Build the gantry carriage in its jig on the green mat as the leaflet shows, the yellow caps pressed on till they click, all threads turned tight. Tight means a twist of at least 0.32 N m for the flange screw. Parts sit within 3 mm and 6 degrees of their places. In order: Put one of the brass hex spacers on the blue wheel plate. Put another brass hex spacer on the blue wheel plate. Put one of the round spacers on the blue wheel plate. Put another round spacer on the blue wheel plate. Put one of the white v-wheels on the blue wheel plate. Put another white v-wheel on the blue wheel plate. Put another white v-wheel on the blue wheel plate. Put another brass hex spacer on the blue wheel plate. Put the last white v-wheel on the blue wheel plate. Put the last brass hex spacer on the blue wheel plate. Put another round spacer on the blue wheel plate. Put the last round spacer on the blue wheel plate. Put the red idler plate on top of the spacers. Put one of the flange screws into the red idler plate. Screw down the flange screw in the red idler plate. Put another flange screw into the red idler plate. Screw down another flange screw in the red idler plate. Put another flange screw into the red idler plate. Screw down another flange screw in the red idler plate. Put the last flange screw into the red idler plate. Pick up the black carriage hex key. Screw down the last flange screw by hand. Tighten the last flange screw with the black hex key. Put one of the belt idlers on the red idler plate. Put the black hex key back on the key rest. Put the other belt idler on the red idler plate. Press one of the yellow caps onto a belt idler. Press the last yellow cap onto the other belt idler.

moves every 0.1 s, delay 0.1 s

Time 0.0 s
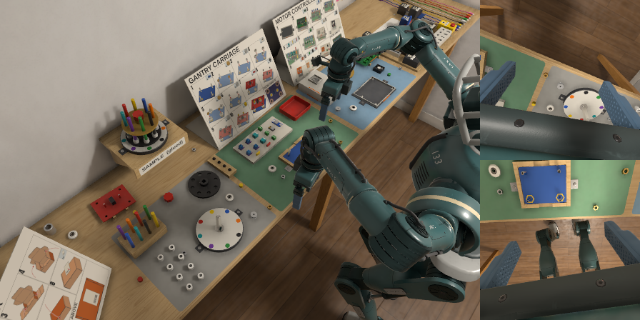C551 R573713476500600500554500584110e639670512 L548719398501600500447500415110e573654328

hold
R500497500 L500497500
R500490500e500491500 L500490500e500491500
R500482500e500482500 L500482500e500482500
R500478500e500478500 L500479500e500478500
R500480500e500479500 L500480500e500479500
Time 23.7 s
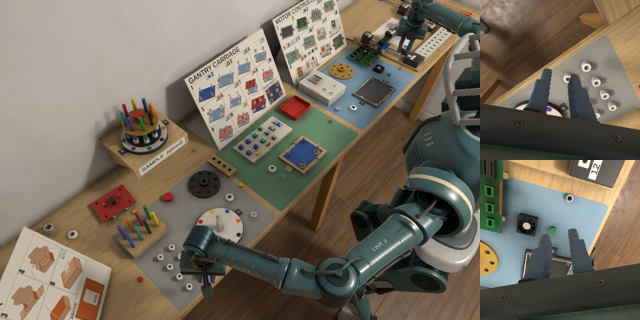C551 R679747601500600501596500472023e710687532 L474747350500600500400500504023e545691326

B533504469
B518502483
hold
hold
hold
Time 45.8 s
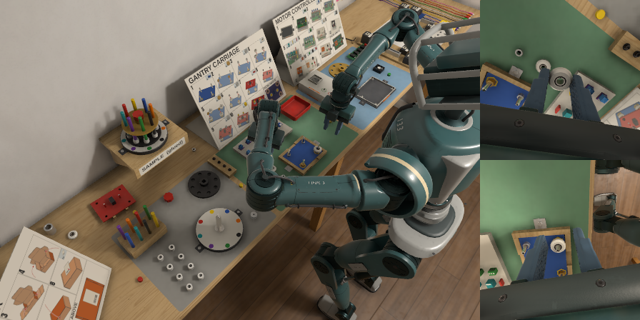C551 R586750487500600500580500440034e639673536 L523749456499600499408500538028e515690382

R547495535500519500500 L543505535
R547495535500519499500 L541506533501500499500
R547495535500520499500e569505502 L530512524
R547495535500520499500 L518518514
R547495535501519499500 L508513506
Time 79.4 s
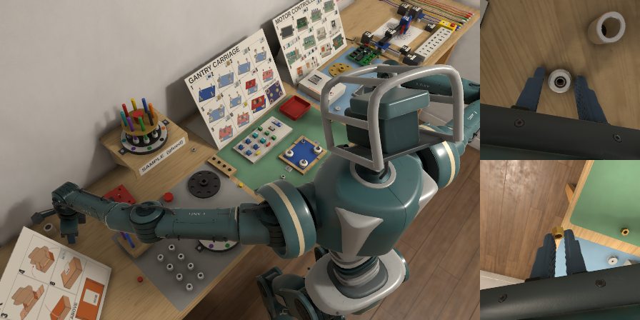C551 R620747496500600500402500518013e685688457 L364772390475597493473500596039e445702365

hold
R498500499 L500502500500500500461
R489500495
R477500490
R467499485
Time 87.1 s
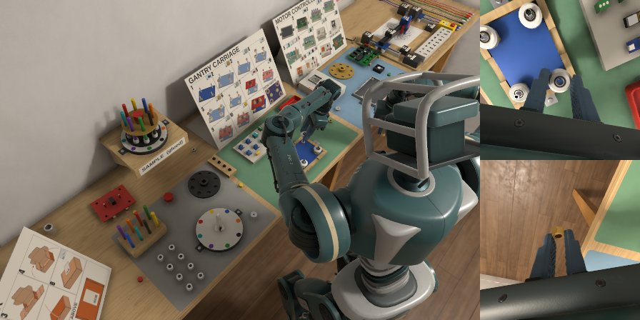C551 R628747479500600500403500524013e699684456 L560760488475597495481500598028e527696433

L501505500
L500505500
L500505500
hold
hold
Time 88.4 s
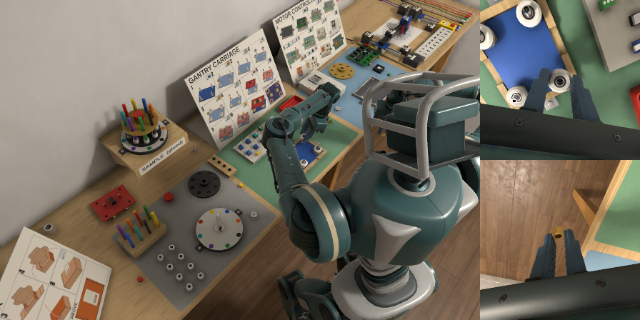C551 R628747479500600500403500524013e699684456 L560762488475597495481500598028e528698433

L500512500
L500512500
L500510500
L500506500
hold
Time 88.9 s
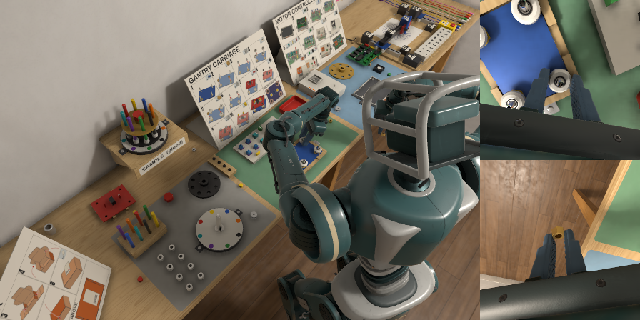C551 R628747479500600500403500524013e699684456 L560767488475597495481500598028e528700433

hold
L500501500500500500510
L500501500500500500506
hold
hold
hold
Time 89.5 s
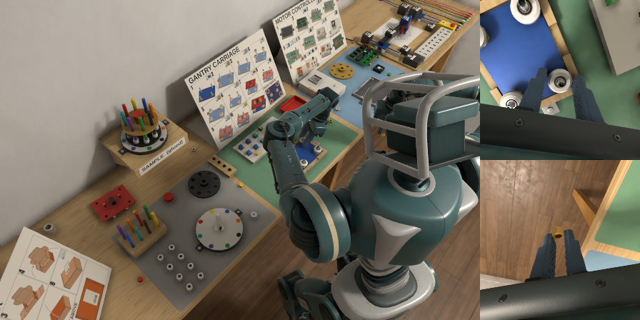C551 R628747479500600500403500524013e699684456 L560768488475597495481500598034e528701433

L500497500
L500484500e498488501
L497469499500501501500e493479500
L483464496499507506500e485475498
R498500500 L467466492499513511500
R489501499502500499500 L452479488499516513500
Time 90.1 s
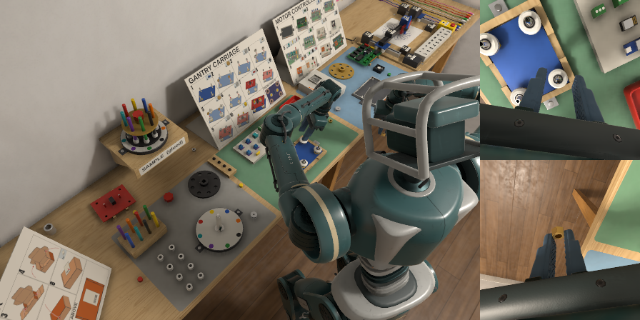C551 R628747479500600500403500524013e699684456 L555755486468595497489500599034e522690432

R478502498505500498500 L441492486499517514489
R464503497509499498500 L437498486500517515500
R454503496512499498500e455489529 L438498486502517515500e458485478
R449504495513500497500e444488530 L439498486503517514500e458484475
R447504495513500497500e437491527 L440498486503517514500e460486471
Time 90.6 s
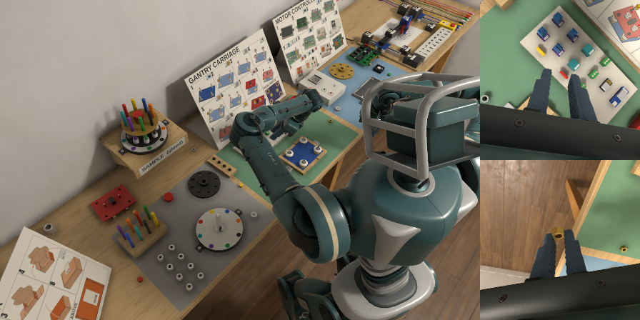C551 R610748478504599515403500523013e679680469 L522750478445583513522499598023e498682421

R446504496513499497500 L440498486504517514500
R446503496513499497500 L441497487505517513500
R446504495513499497500 L441496487506517513500
R449505495513499498500 L441498487507517513500e462501451
R463511496511499498500 L444503488508518512500e461521443
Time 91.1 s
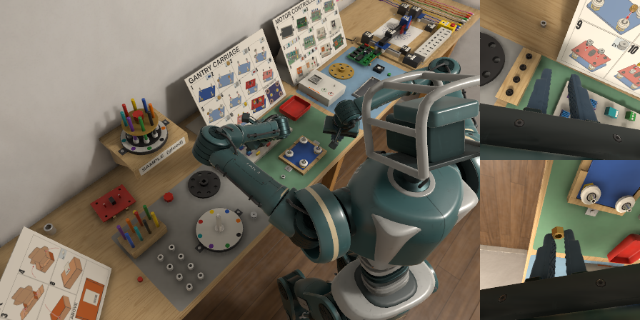C551 R580751475509591539402501522013e640679476 L489749470435564541553500585023e476679398

R479517498508500499500 L449508489509518511500e464534436
R491513500504500500500 L464519492508514510500e478535454
R498506500e497502500 L482527497507511507500e491531476
L494519500504506504500e497520489
Le499508496
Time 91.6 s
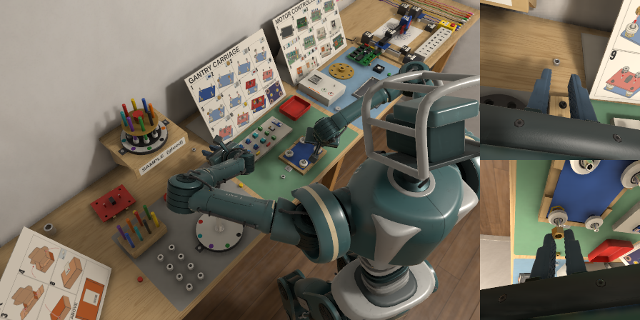C551 R572756474510587548402500521013e631681475 L469758466440546565574500568023e466695377

R500499500
hold
R500501502
R502506511501500499500
R504511518 L500500500
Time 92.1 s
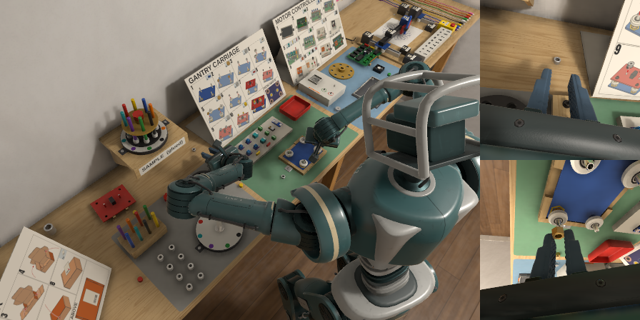C551 R572756475510587549402500521013e631682475 L469759466440545566574500568023e466695377

R503510513
R501507505
R500505500
R500505499
R500505500
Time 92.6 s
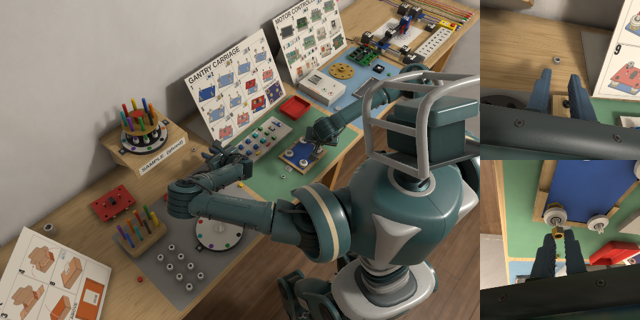C551 R573761479511586549402500521013e632684475 L469759466440545566574500568023e466695377

R500505500
hold
hold
hold
R500503500
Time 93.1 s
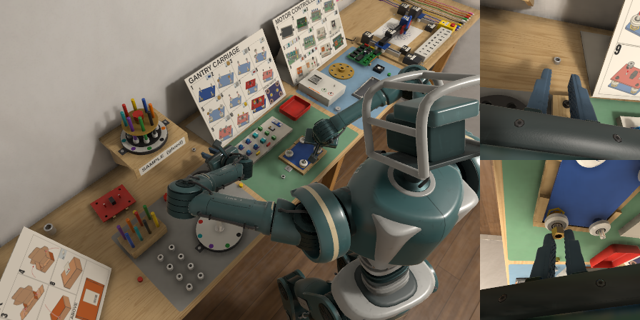C551 R573763479511586549402500521013e632685475 L469759466440545566574500568023e466695377

R500506500500500500510
R500505500500500500506
R500502500
hold
R500499501499500500505
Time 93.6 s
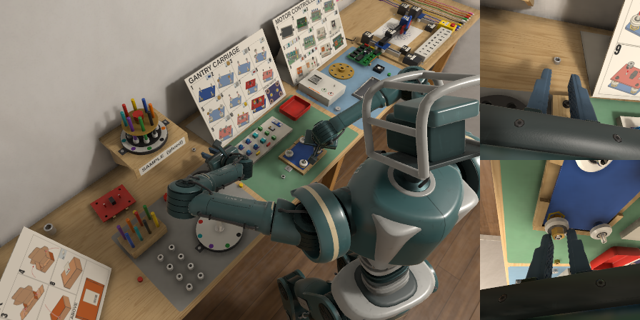C551 R573764480511586549402500521019e632686475 L469759466440545566574500568023e466695377

R502489504498498501500
R505480512496495501500
R512485529490490501500
R519496545485486502500
R523501552482483502500
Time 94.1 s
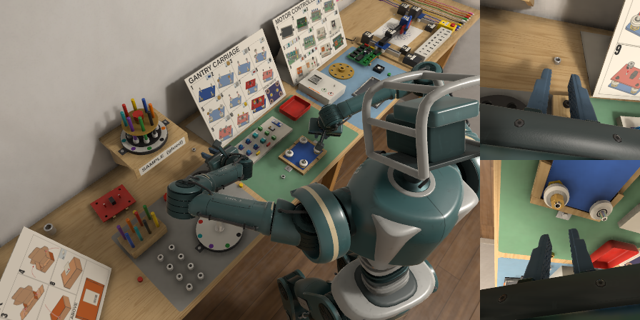C551 R577759489505592540401501510024e641683476 L469759466440545566574500568023e466695377

R523502552482482500500
R523501552483482499500
R522503549483482499500
R518512537486485498500
R511520522490488498500
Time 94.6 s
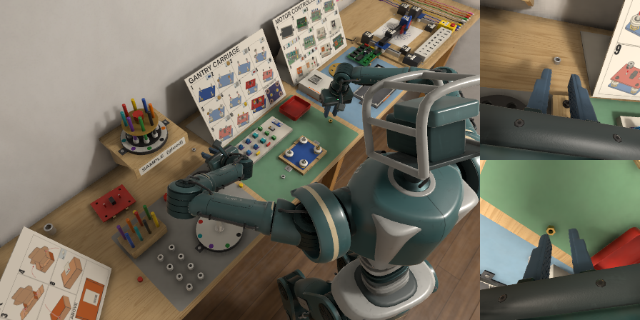C551 R590762518498600505403500476024e653689477 L469759466440545566574500568023e466695377

R505515510495493498500
R502505503499497499500
hold
hold
R501511498
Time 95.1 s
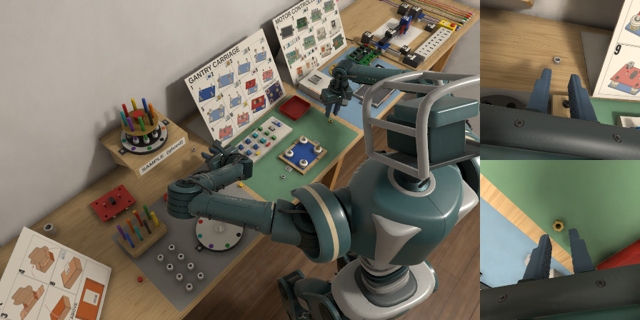C551 R591765521500600500405500470024e650693477 L469759466440545566574500568023e466695377

R502521496
R502521496
R501515499
R500509500
hold
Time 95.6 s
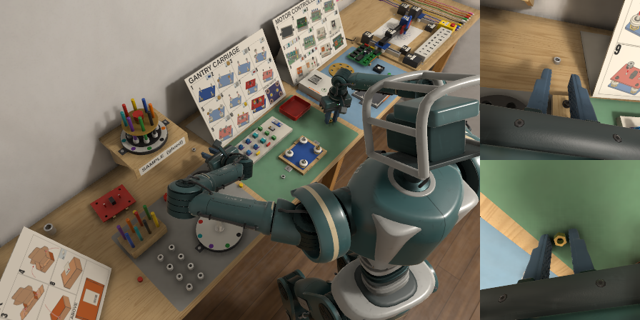C551 R592774519500600500405500470024e650696477 L469759466440545566574500568023e466695377

hold
R500502500499500500476
hold
hold
hold
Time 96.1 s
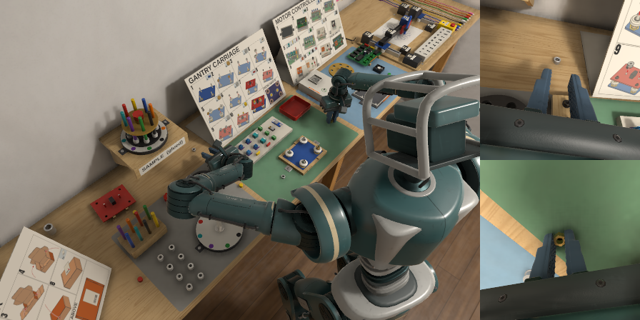C551 R592774520500600500405500470014e650697477 L469759466440545566574500568023e466695377

R498500499
R499490499
R499476498500501500500
R495466491500504500500
R488466480500507500500e503477500
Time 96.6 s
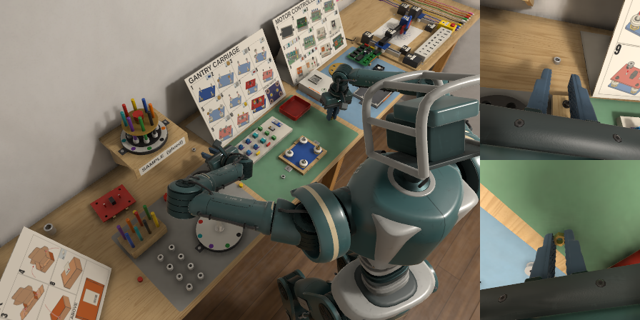C551 R591765518500600500404500472013e652692477 L469759466440545566574500568023e466695377

R481478467500510500500
R475491456500511499500
R472498452500511499500
R471498451500512500500
R472499451499512500500
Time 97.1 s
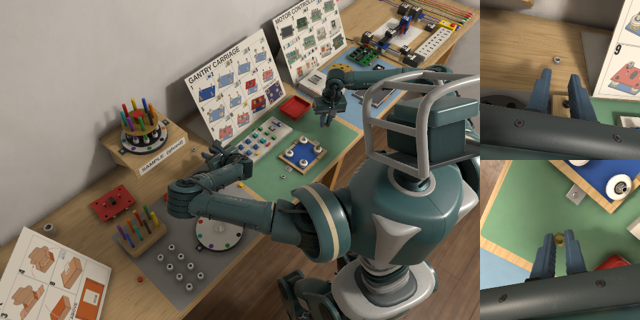C551 R578758495501600501400501493013e649685477 L469759466440545566574500568023e466695377

R472499452499511500500
R472498452500511500500
R472498452500511500500
R474499456500511500500
R477499461499510500500
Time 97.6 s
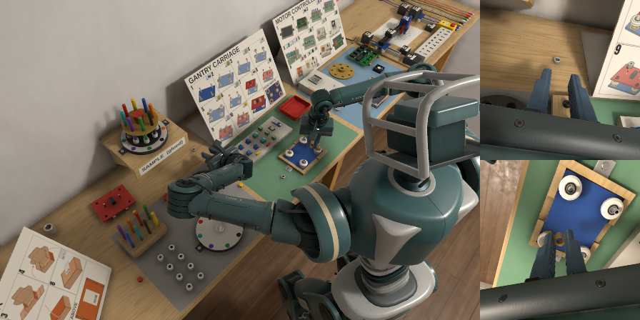C551 R564758470501600501401501512013e638684476 L469759466440545566574500568023e466695377

R483499471499507501500
R489500481500504501500
R495500491500502500500
hold
hold
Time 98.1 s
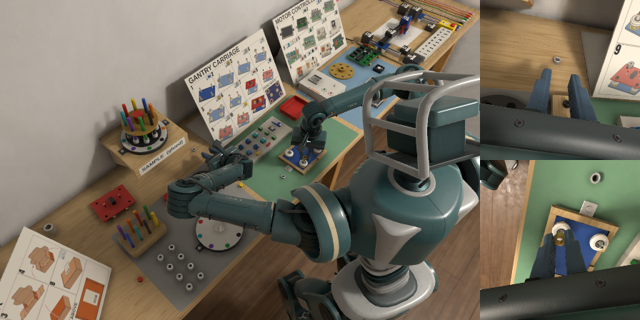C551 R557757459500600500402500521013e628684474 L469759466440545566574500568023e466695377

R501506505
R501511509
R501510507500501500500
R501507502 L498501502499499499500
R500506500 L491505510496495496500
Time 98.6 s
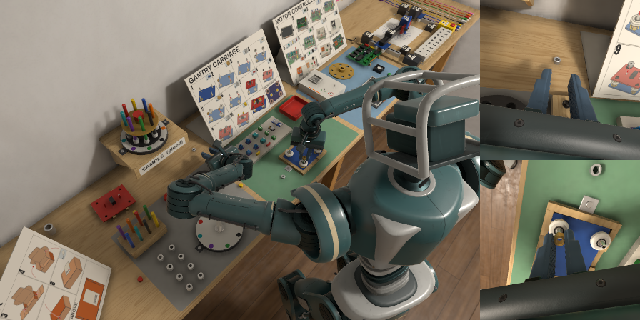C551 R557761461500600500402500522013e629686475 L469759466440546565574500568023e466695377

R500506500e500500500 L483510519492491492500
R500505501e500500500 L480514522491491491500
R500504500e500501500 L480516521493492492500
Re500501500 L481518518
L484517514499499499500
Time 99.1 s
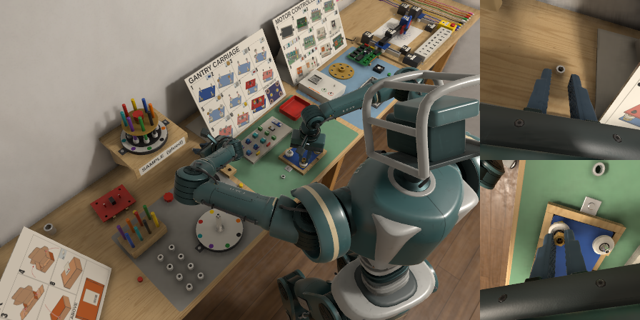C551 R558764461500600500402500522013e628687475 L458767477439561550563500578023e470696389

L487514510
L490510508
L495506505500500500500
hold
hold
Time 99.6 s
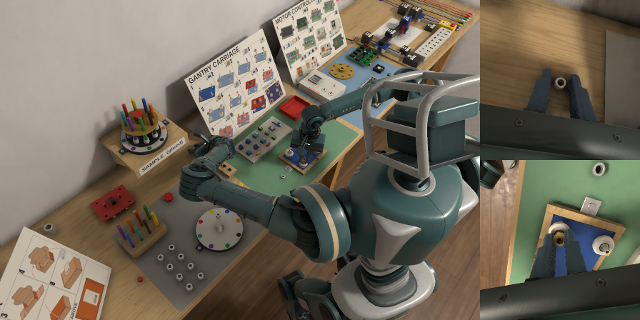C551 R557764461500600500402500522013e628686475 L454771481439561550563500578023e472698392

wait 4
L499501500
hold
hold
R500504500 L499502500
R500507500500500500510 L500504500
R499505500500500500506
R499502501
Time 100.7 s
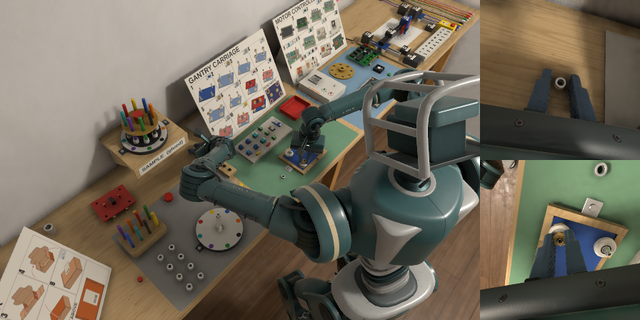C551 R557765461500600500402500522020e628687475 L454771481439561550563500578023e472699392

hold
hold
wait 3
R500498500500500500504
R500486500
R502473501
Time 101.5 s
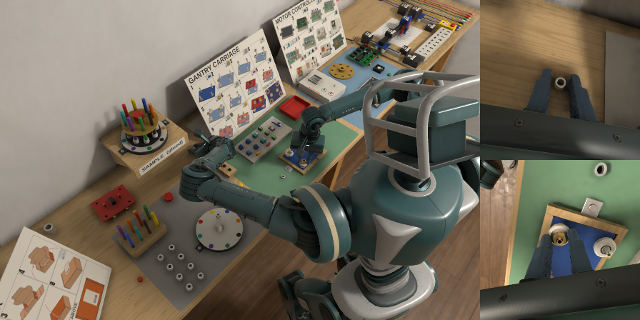C551 R558763461500600500402500522023e628686475 L454771481439561550563500578023e472699392

R515468506
R530471511
R542481515
R549491518
R552496518e553494497
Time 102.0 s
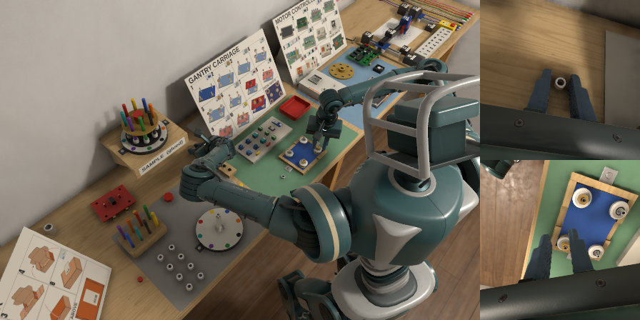C551 R575750467500600500402500522023e648679476 L454771481439561550563499578023e472699392

R552497518
R551497519
R552497519
R552497519
R551496518
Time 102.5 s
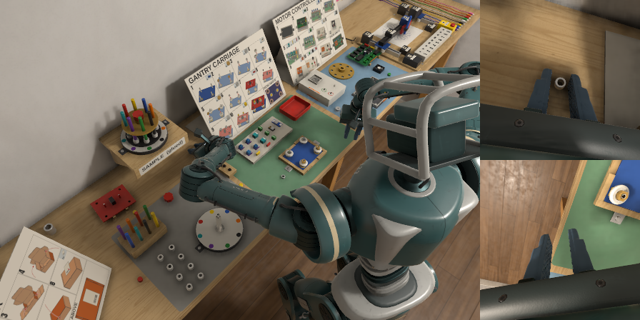C551 R602748477500600500402500522023e672679472 L454771481439561550563500578023e472699392

R546497516
R540498514e532501480
R530498511
R519498508500500500500
R509500504
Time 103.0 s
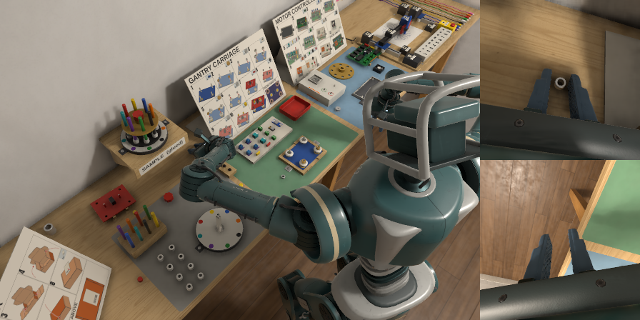C551 R624747485500600500402500522023e695681460 L454771481439561550563500578023e472699392

hold
hold
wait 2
R499500501
R498500501
hold
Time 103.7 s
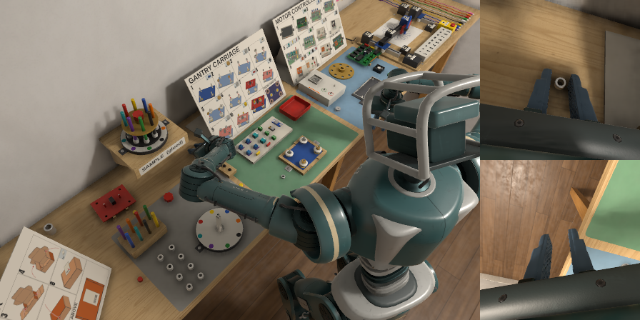C551 R625747485500600500402500522023e695681459 L454771481439561550563500578023e472699392

hold
hold
L499504500499500499477
hold
hold
hold
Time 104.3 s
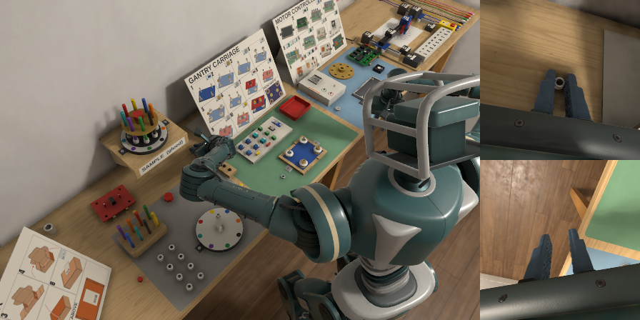C551 R625747485500600500402500522023e695681460 L454771481439561550563499577013e472699392

L502499495
L510492489e496491493
L514480488e495486492
L514470489499500500500e494482490
L516466489497500498500
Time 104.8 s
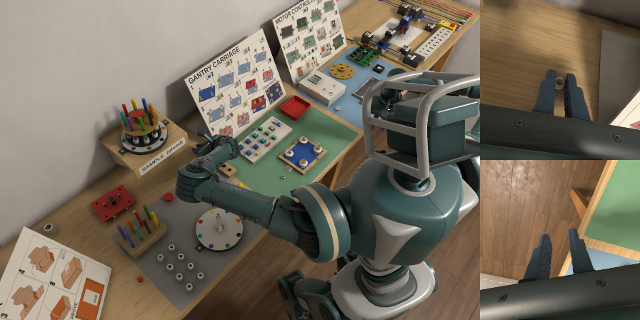C551 R624747485500600500402500522023e695681460 L459764476439562550563500578012e470693388

L523462488496500495500
R500500500 L533467484495499493500
L543480479494499493500
L550493477494500493500
L553499476494500493500
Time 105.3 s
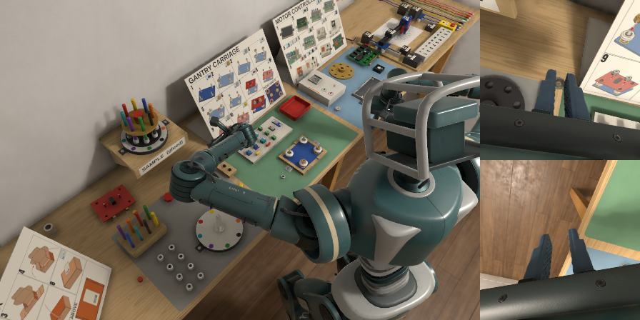C551 R624747485500600500402500522023e695682460 L476750468446572544563500578012e468686384

L553504475494500493500e505496512
L552509476494500493500e508498518
L544521480494500493500
L531536486495500493500
L517541492496500495500
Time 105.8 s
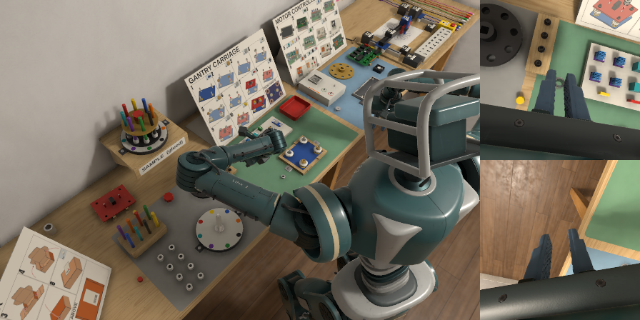C551 R625747485500600500402500522023e695681460 L503756456456582536563500578012e471686391

L507534497
L502525499500500499500
L500518500
L500511500
hold
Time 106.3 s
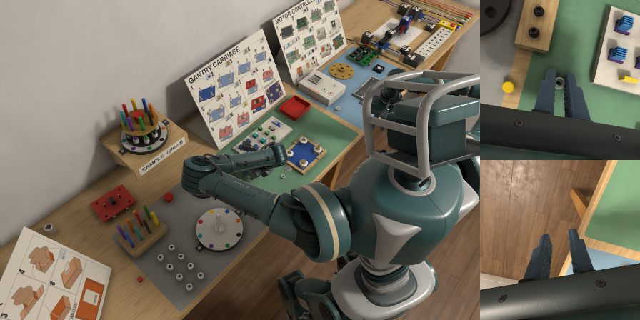C551 R624747485500600500402500522023e695681460 L506771454458584534563500578012e473695395

L500503500
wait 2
L500503500499501499510
L500503500499501499508
L499501500500500500500
hold
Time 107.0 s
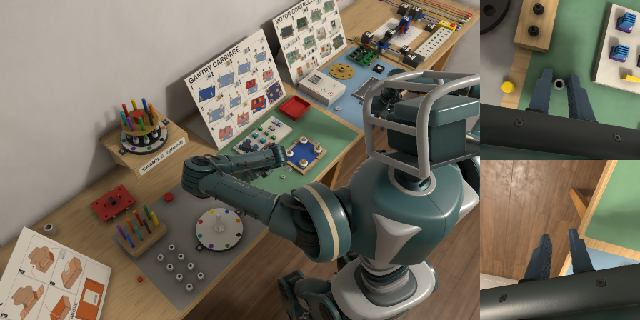C551 R624747485500600500402500522023e695681460 L506772454459585534563500577020e473695395

L500500500498500498500
L500498500495500495500
L500498499491500490500
L501500498487499485500
L502502498485499482500
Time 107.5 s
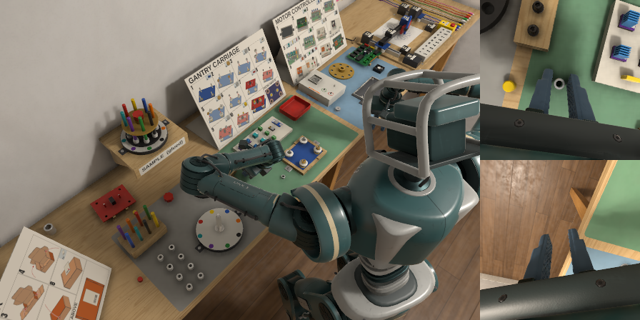C551 R624747485500600500402500522023e695681460 L506771454469592524563500578020e472693393

L502502498484500481500
L502502498486500482500
L502501498490500487500
L502502499494500493500
L501504499497500497500
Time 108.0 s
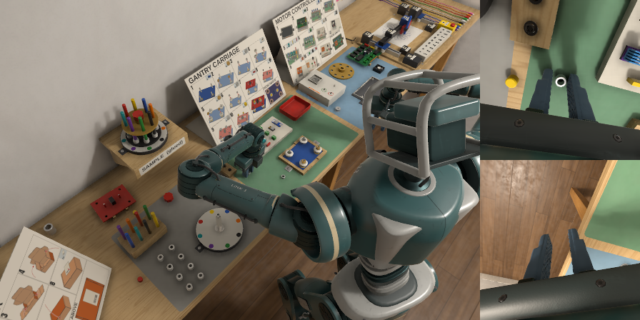C551 R624747485500600500402500522023e695681460 L507772453499600501563500578020e471694392

L500504499499500499479
L500503500
hold
hold
L499496500
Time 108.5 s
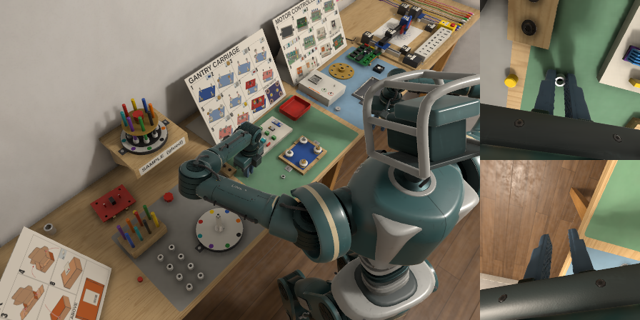C551 R624747485500600500402500522023e695681460 L508773453501600500563500578013e472695392

L499485500e498489498
L504473502
L512467504500500501500
L525472510
L538485517
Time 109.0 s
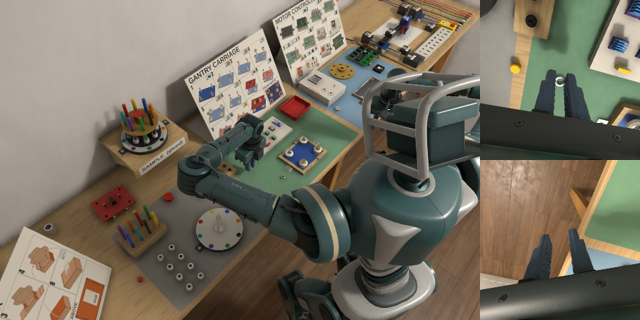C551 R624747485500600500402500522023e695681460 L511761454500600500563500578012e473688394

L547493521e524497536
L549497521e529497538
L548497520e529497533
L545497519
L537497516
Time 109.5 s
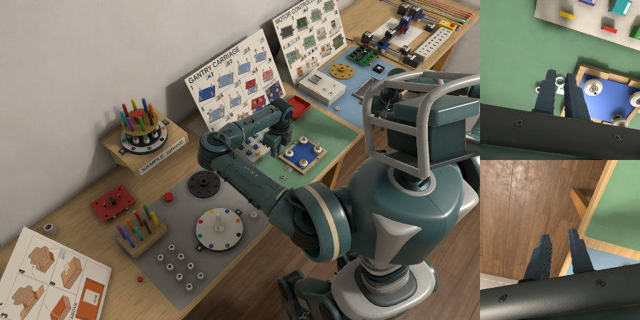C551 R624747485500600500402500522023e695682460 L537758465499600499563501578012e489687414

L526498511
L515500506
L507500503
hold
L501500500
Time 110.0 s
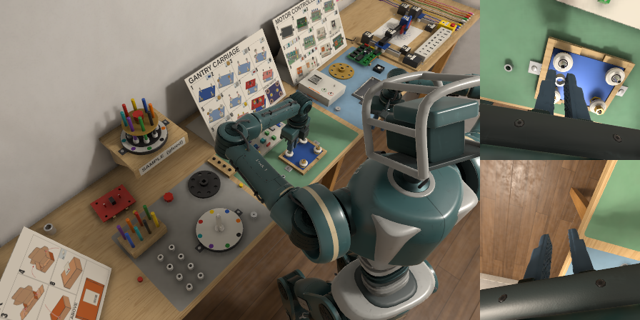C551 R624747485500600500402500522023e695682460 L547757470500600500563501578012e495688419

hold
L500500500
hold
L498503502
L495509504
L495511504
L498508502501500500500
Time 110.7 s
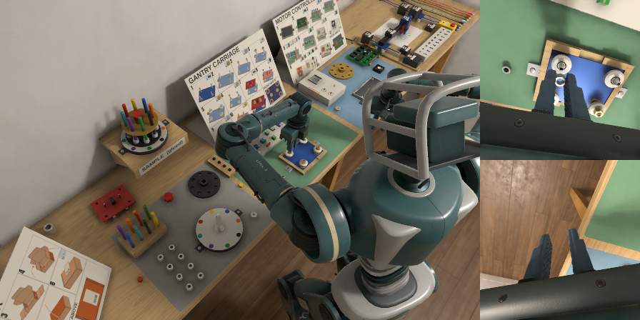C551 R624747485500600500402500522023e695682460 L546759471500600500563501578012e495690419

L500506500
L500506500
L500506500
L500505500
L500503500
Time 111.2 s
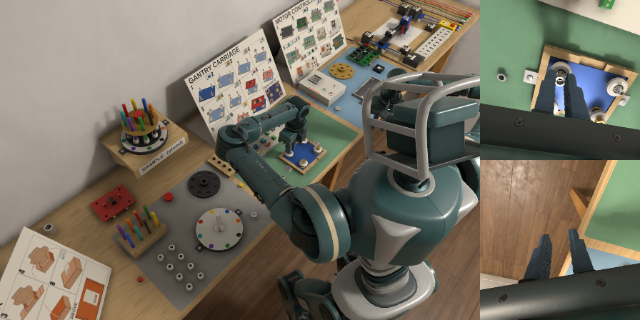C551 R624747485500600500402500522023e695682460 L546762471500600500563500578012e495691419

hold
hold
L500504500
L500507500500500500510
L500505500500500500506
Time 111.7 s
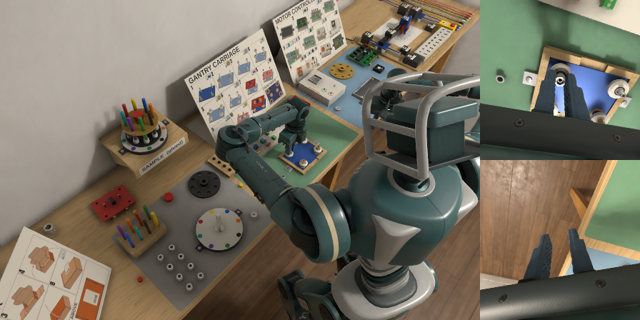C551 R624747485500600500402500522023e695682460 L545764471500600500563500578013e495693419

hold
hold
hold
hold
R499500499
R491501496
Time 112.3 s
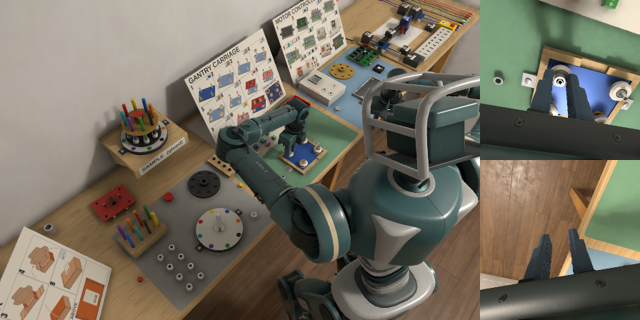C551 R624747485500600500402500522023e695682460 L546765471500600500563500578019e495693419

R480501493 L500498500500500500504
R467502488 L500485500500498500500e499489499
R457502483 L497470497500494499500e495481496
R451503480 L485467484500482499500
R448503479 L471473469500471500500
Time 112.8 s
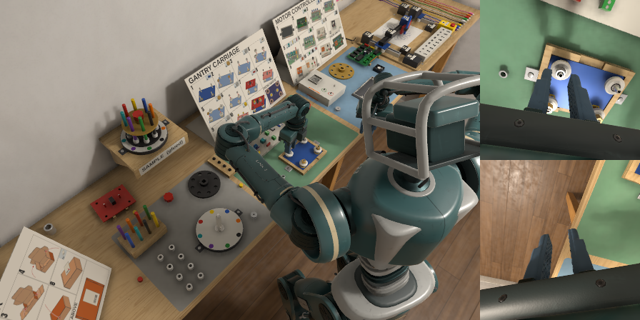C551 R611748480500600500402500522023e684680467 L545758471500600500560500580023e494688418

R446502479 L463482461500466500500
R446503479e445495514 L459490457500465500500e462491455
R447503479 L458494455500466499500e465493450
R447503478 L458495454500466499500
R447503478 L458495454499466500500
